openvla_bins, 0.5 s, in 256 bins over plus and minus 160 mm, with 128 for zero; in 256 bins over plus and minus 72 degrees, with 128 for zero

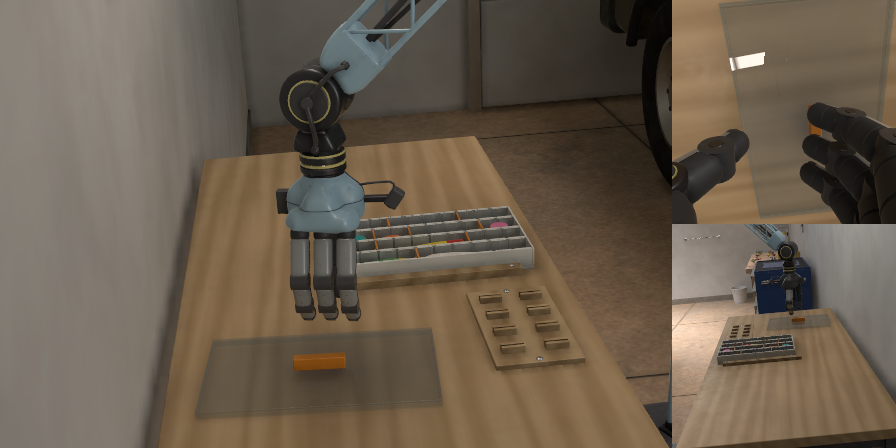R -3 97 1402, 7 94 34, -16 35 -92, 47, tips 0 -44 176, 30 28 178, 0 27 178, -30 27 178. Camera 723, -7 -92 -38

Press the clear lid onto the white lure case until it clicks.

113 140 103 128 117 124 53 128 134 127 128 123 127 128 124 127 128 123 127
